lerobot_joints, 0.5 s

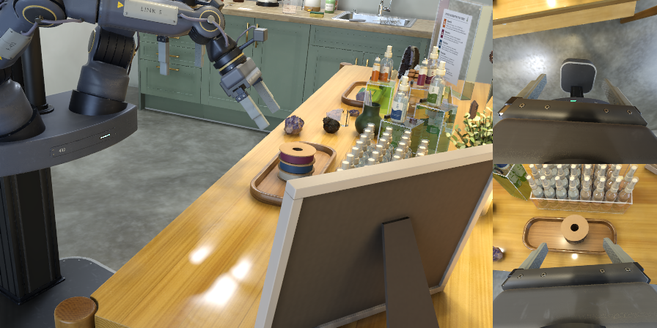R joints -12 57 33 63 -68 47 37, 684 68 1052, 60 23 -77, 36 -93 0, 110. L joints -32 24 -4 87 -16 79 32, 439 75 1112, 0 0 -100, 0 -100 0, 110. Torso joints 528. Camera 1226 -838 1395, -50 77 -40, 82 57 6
{"right_j1.pos": -11.6, "right_j2.pos": 57.3, "right_j3.pos": 33.1, "right_j4.pos": 63.3, "right_j5.pos": -67.9, "right_j6.pos": 47.1, "right_j7.pos": 37.3, "right_grip.pos": 100, "left_j1.pos": -31.7, "left_j2.pos": 24.1, "left_j3.pos": -4.0, "left_j4.pos": 86.6, "left_j5.pos": -16.3, "left_j6.pos": 79.5, "left_j7.pos": 32.4, "left_grip.pos": 100, "t1.pos": 527.8}

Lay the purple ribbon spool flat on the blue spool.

{"done": true}
